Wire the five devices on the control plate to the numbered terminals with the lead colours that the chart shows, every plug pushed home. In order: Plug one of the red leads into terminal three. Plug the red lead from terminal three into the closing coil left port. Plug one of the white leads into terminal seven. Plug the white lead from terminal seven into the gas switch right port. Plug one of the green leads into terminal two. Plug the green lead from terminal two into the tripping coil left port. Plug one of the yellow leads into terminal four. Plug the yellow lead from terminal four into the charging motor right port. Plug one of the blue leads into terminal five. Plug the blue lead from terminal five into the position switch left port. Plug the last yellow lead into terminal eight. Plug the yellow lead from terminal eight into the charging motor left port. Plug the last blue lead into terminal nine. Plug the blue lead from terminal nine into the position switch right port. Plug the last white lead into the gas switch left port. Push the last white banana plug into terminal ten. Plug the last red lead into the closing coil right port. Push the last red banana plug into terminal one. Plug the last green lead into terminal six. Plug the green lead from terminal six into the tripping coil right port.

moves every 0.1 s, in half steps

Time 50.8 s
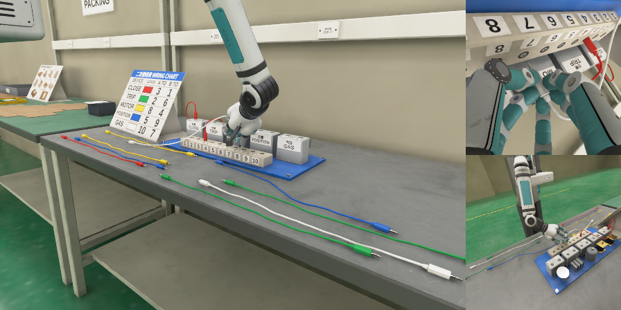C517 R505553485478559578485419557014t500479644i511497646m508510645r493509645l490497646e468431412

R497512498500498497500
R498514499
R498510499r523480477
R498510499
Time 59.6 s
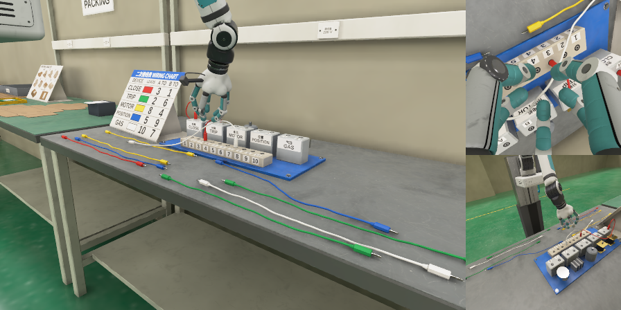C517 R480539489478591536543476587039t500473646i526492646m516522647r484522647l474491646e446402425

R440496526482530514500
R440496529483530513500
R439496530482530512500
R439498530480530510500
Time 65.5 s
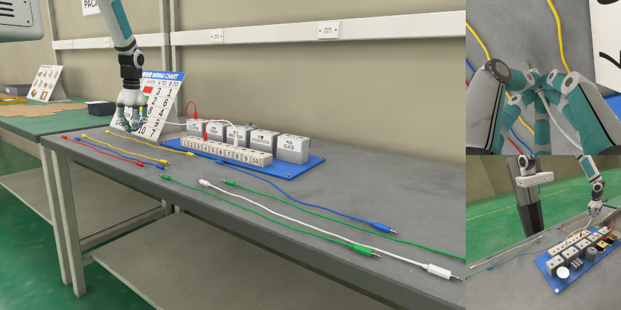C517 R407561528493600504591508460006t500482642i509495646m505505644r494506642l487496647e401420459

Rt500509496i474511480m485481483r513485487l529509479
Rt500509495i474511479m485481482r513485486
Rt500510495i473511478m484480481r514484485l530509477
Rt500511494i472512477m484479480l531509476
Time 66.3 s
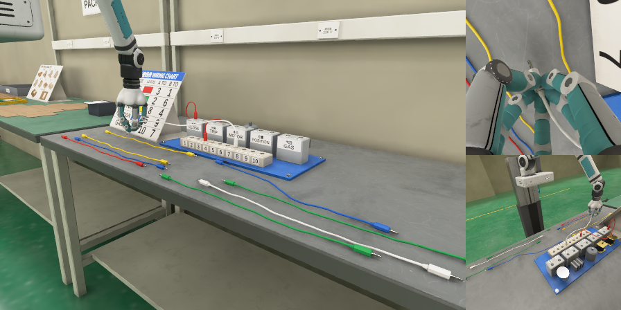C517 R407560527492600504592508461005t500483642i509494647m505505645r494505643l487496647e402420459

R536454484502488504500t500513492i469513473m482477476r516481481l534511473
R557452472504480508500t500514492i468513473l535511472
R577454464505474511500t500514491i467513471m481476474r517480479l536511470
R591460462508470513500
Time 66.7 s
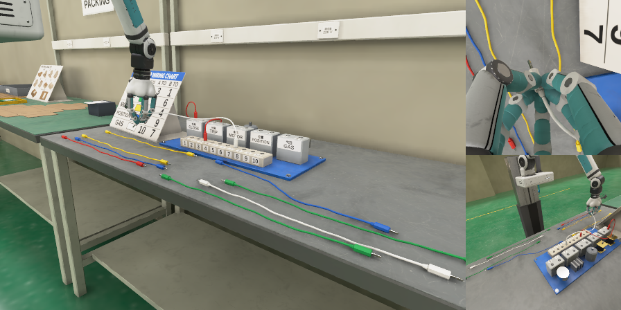C517 R418550523487599505596514474005t500483642i509494647m505505645r494505643l488497647e409412454

R596464458511468513500
R599468455513470512500
R599472455516470512500
R600476456517470510500
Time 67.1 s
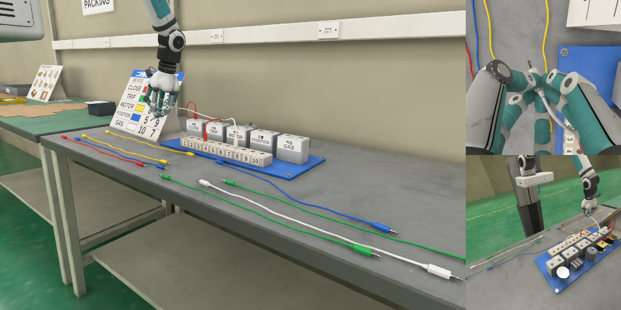C517 R439544514476596511597524498005t500484642i509494647m505505645r495505642l488497647e424407446

R600478456521472508500
R599478458525472506500
R597480457528474503500
R595484457527474500500
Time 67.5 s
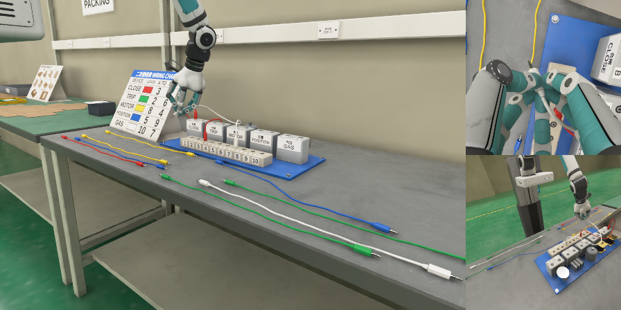C517 R460539506468592522594527522005t500484642i509494647m505505645r495505642l488497647e437406437

R591486459530476497500
R588486462531478495500
R586486463530478492500
R583488463530478489500
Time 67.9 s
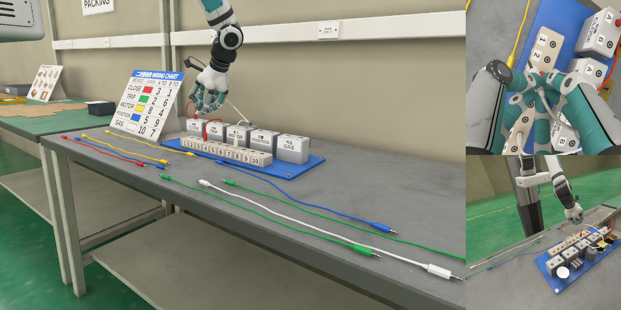C517 R480536498466587536589517543005t500484642i509494647m505505645r495505642l488497647e448408428

R580490467529480487500
R576490469529480484500
R572492468529480484500
R572492468528482481500
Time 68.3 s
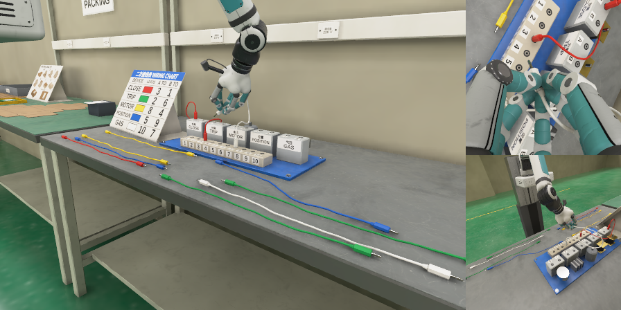C517 R497535492469581549582496558005t500484642i509494647m505505645r495505642l488497647e456411421

R571494470528484478500
R569494473526484477500
R566494473526484477500
R563496474525484476500
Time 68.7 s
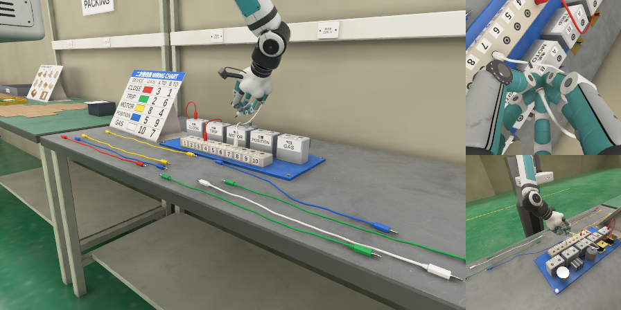C517 R512533486475575561571471564005t500484642i509494647m505505645r495505642l488497647e462416414

R565496475524486473500
R562496475523486472500
R561498477521486471500
R558500477521488471500
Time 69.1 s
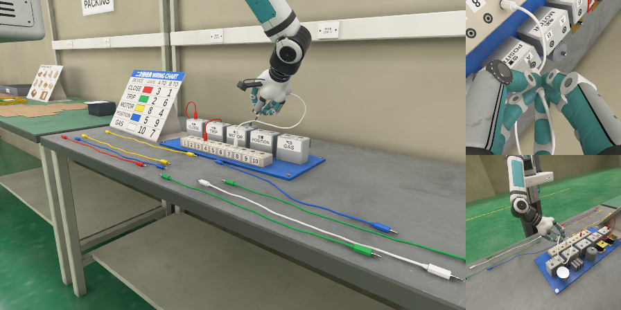C517 R526533481482568571555448565005t500484642i509494647m505505645r495505642l488497647e467422408

R557500479521488471500
R556500481519488470500
R556504481519488467500
R552508483517490466500
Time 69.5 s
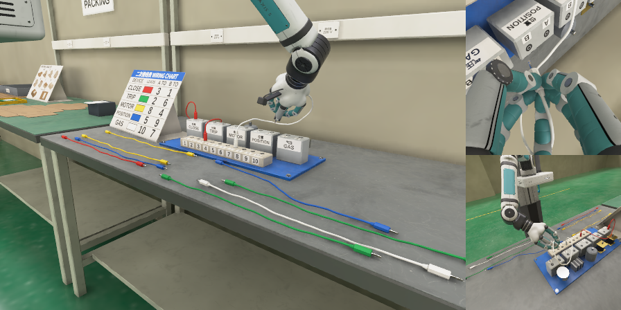C517 R539534477489560579535428560005t500484642i509494647m505505645r495505642l488497647e471431403

R550510484514490466500
R548514488514490466500
R543524489513492468500
R533536494511492471500
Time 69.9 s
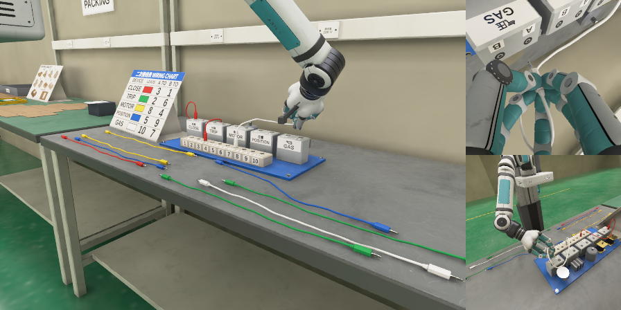C517 R550537475497553585511416553005t500484642i509494647m505505645r495505642l488497647e474443400

R524542497509494477500
R511540498506498485500
R503530500503500492500
hold
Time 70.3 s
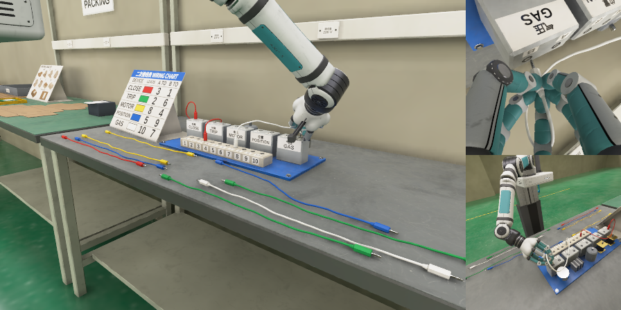C517 R555544474500549587499413549004t500485641i509495647m505505645r494505642l488497647e474455398

hold
hold
hold
R490528510489496492500
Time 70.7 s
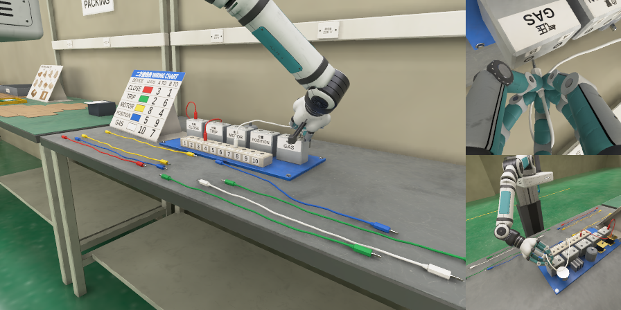C517 R555544474501549587499413549004t500485641i509496647m505505645r494505642l488496647e474455398

R487536515479490485500
R484542516483492490500t500511493m481474474
R483548513
R485554511t500510494
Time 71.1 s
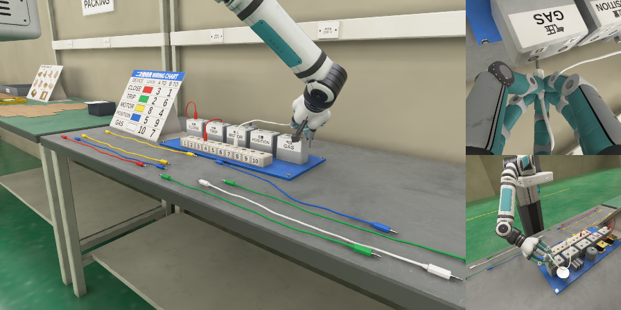C517 R555544474502554584489417554005t500488640i509499646m503508645r493507642l487497648e473453400

R484556513r518478480
R481556513m483472473
hold
Ri468506473
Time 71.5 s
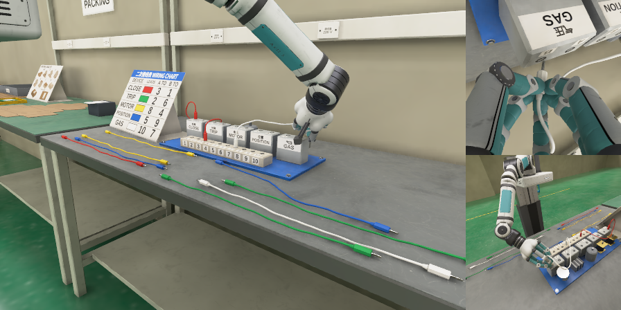C517 R557546474503554584489417554005t500489639i508503645m499509644r490506642l487494648e473456399

Rm487472475
Ri473499478m495474480l534519469
Rm497474481l534520469
hold
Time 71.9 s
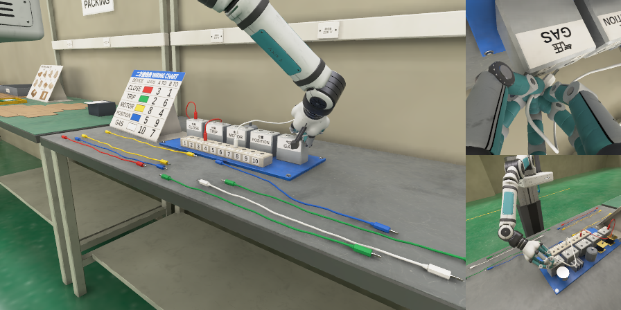C517 R555549475502556583489418556009t500488639i503509641m490507640r486499641l489490648e473457400

R485520507495498504500
R488524503492500504500
R489526502485500504500
R489524502470500503500
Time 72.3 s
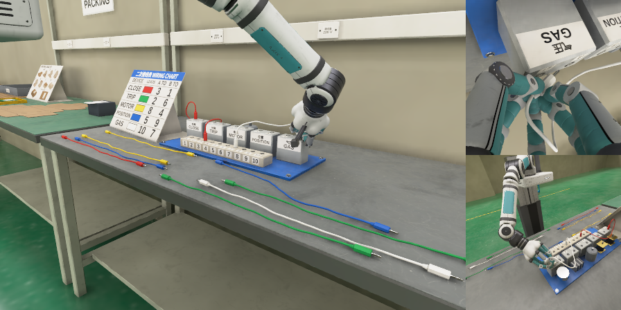C517 R555549475501560580489420559010t500488639i503509641m490508640r485499641l489490648e473456401

R488524503460500504500
R488526503458500504500
R487526501456500503500
R487526501454500502500
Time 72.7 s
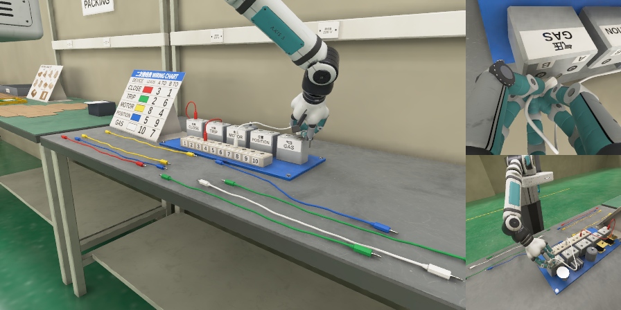C517 R555549476501579562490438578011t500489639i503511640m489509640r485499641l489490648e471451406

R487530501464500502500
R486538495486500502500
R485546494500500503500
R485552494502500504500
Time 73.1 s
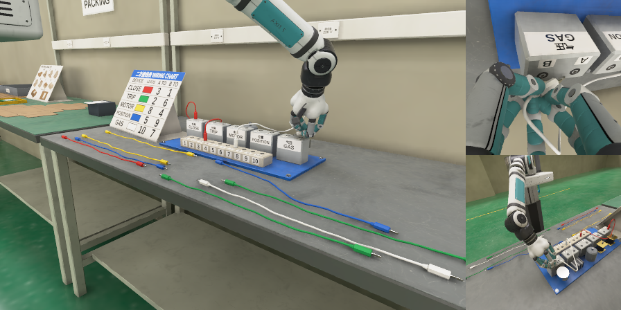C517 R556550476502584554490447584011t500489639i503513640m489509640r485498641l490490647e471451409

R483556496
hold
Rt500507496m497471480r526486481l533518471
hold
hold
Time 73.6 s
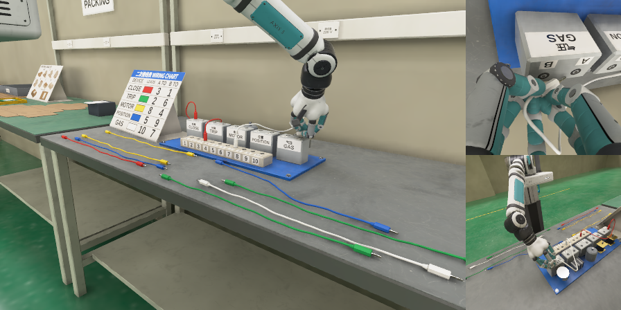C517 R556550476502583555489446583010t500490638i503513640m489510641r486499641l490491647e471452408

R489532502
R494512505
R496496502
R498482496497498500500m497471479l533520471
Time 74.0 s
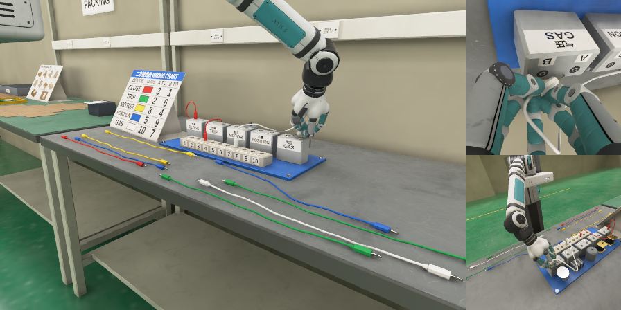C517 R556549476500585553490447584010t500489639i504511641m490509641r487497641l491488647e471451409

R505468479493492493500t500509495m496471479r525487481l533522470
R513460460487486488500
R514466439480480486500t500504498i476497482m497475483r522491485l529522474
R512478425477478484500t500503499i477497485m498476485r521492488l527521477
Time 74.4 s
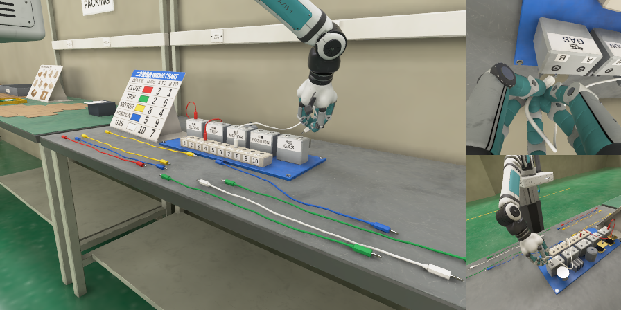C517 R559543466502590544476458587007t500491638i504509642m490508641r488496640l492487647e471443407

R510486417474476484500t500502500i479496486m499477486r520494489l526521478
R509494415473476486500t500505498i475497482m497475483r522491486l528522475
R504504415474474489500t500507496i472499478m495472479r523489482l531524471
R503508416473474490500t500508495i471499476m494471477r524487480l533524469
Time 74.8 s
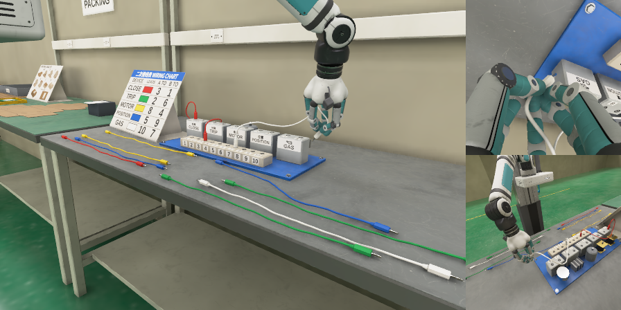C517 R561543448505596528456477587007t500490639i504509642m490508642r488496641l492487647e472435403

R500514417474474491500
R499520418473472493500
R499526423475472494500t500506497i474498480m496473481r523490484l530524472
R495534428475472497500t500507496i473499478m495472479r524489482l531524470
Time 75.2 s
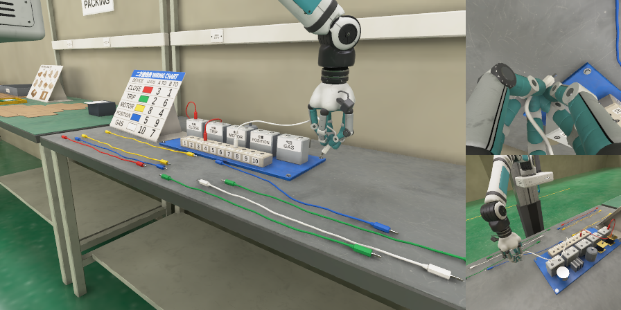C517 R562548430505599510438495578007t500490639i504509642m490508642r488496641l493487648e473434400

R494542437475472497500t500508495i471499476m495471477r524488480l533525468
R493548448477472498500t500504498i477497484m498476484r521492487l527522477
R490548463481476499500i476497483m498475483l527522476
R490540476486480500500t500503499i478497485m498477485r520493488l526522478
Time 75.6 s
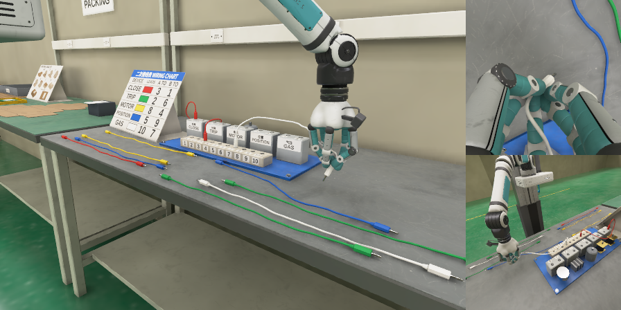C517 R560558419505600496424507565007t500490639i504509643m490508642r488496641l492486648e474440399

R495522489491488499500t500502499i479497486m499478486r519494489l525521479
R497506498
hold
hold
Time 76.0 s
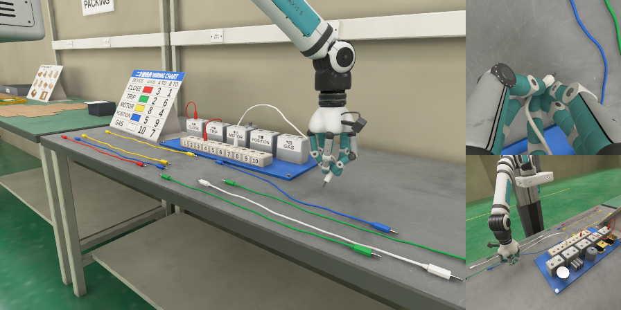C517 R560560419506600494422509562007t500490639i504509643m490508642r488496641l492486648e474442399

hold
hold
R496498499
R494498501
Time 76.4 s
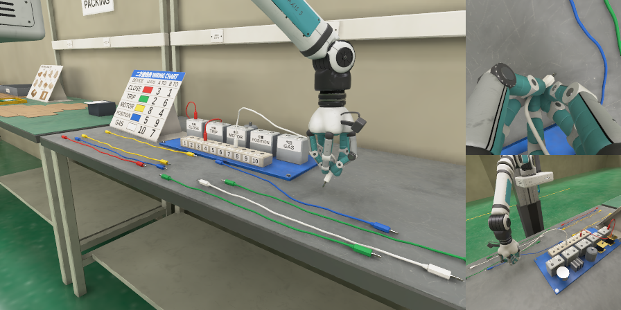C517 R560560419506600494422509562007t500490639i504509643m490508642r488496641l492486648e474442399

hold
hold
hold
hold
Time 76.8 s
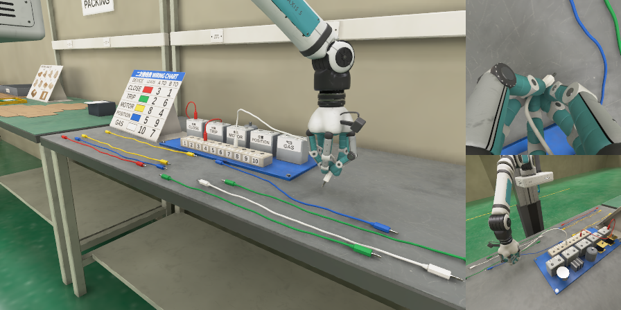C517 R560560419506600494422509562007t500490639i504509643m490508642r488496641l492486648e474442400

hold
hold
hold
hold
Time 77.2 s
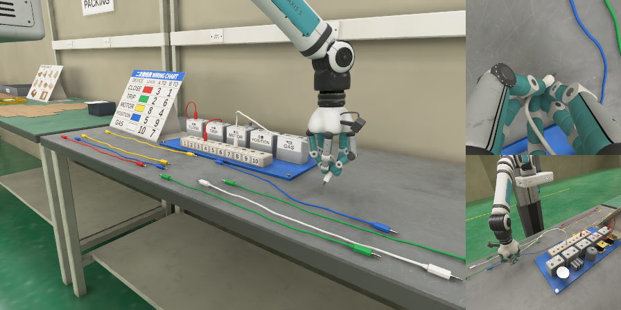C517 R560560419506600494422509562007t500490639i504509643m490508642r488496641l492486648e474442400

hold
hold
R497496498500498486500
R495496497500496473500
R491494496502496467500t500504499i477497484m498476485r520493488l527522477
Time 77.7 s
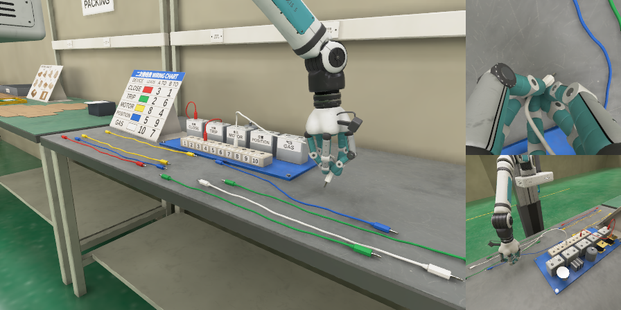C517 R560560419516599494422516561007t500490639i504509643m490508642r488496641l492486648e473435400

R491498496502496467500t500503499i478497486m499478486r519494489l525521479
R492500494500496468500
R492502497501496471500m499477486r520494489
R494502498502498477500i478497485
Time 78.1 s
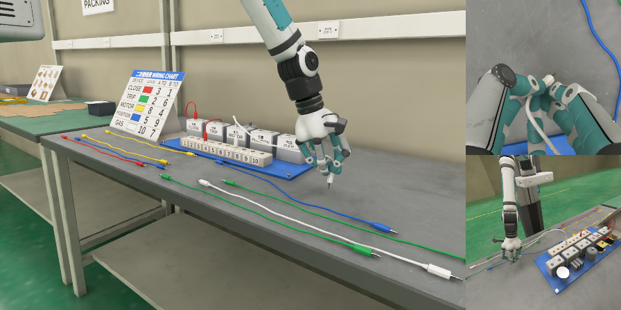C517 R560560418538592496426533559007t500490639i504509643m490508642r488496641l492487648e471426401

R496502499502498484500
R497502498501500488500l526521479
R497502498500500490500
R497502498499500492500
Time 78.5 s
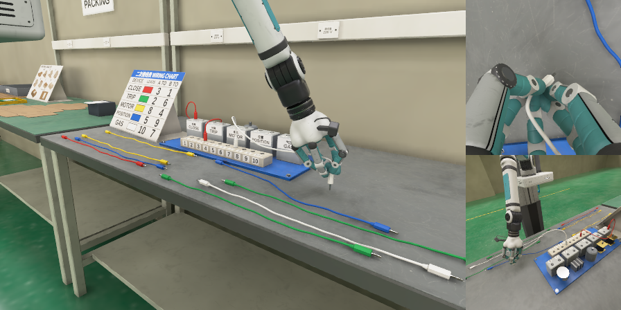C517 R559561418547588497429540559007t500490639i504509643m490508642r488496641l492486648e470425401

R497500498497500490500i477497486m498477486
R497502498497500490500
R496502499500500490500
R497502498500500490500m498476486r520493489
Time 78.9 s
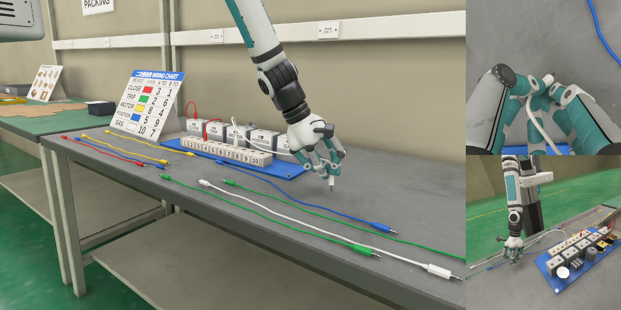C517 R559562417553585496432545558007t500490639i504509644m490508643r488496641l492486648e470425402

R497502498498500489500
R497504498498500486500t500504499i477498485
R496504499500500483500i476498485m498476486l526522478
R495506497501498478500t500504498m497475486r520493488
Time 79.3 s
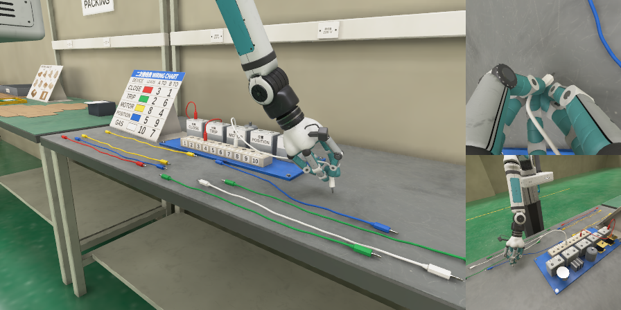C517 R559563417561579495437552557007t500490640i503509644m490508644r488496642l492486648e470426403

R495510497501498471500t500504498i475498485m497474486l527522478
R493512500502496477500i475498485m497474486
R487510505504496488500t500506497i474501483m494474483r519490486l529521476
R487506505503498495500t500504498i478500486m497477486r518492488l526520479
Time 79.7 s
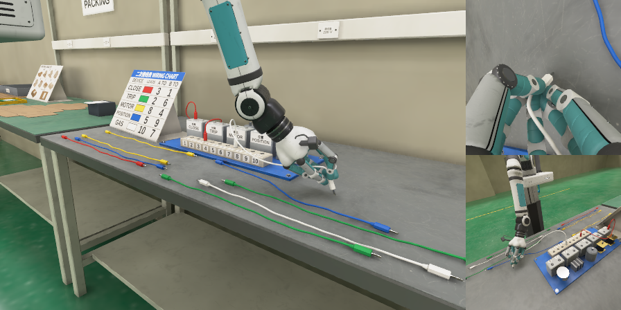C517 R558565417572569498444560557008t500490640i502509645m489507645r488496642l492486648e471430404

R484508506t500501502i492495494m505488494r511501496l514514488
R488506503501500506500t500494505i510489500m516503500r503513502l498508496
R492504504501500513500t500488506i518486501m522512503r497520504l489505498
R495506504499502522500t500482506i520486502m521512502r494524504l486503498
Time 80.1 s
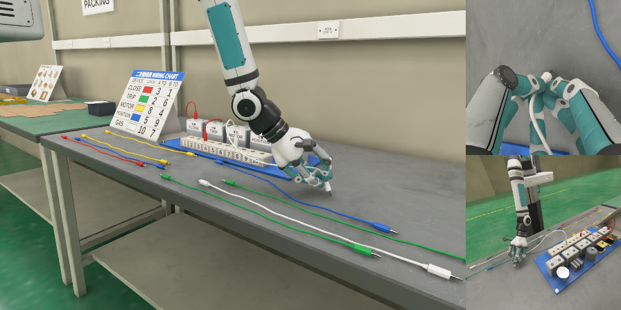C517 R556566419570572498442558557008t500488642i511501646m501512646r489504643l487489647e470429405

R499508504499502526500t500478506i516491501m515511501r493521504l487502499
R502506504501502526500t500483504i509494501m509506500r497511502
R502504504500502520500t500490502i504497500r500503501
R500502503501500516500
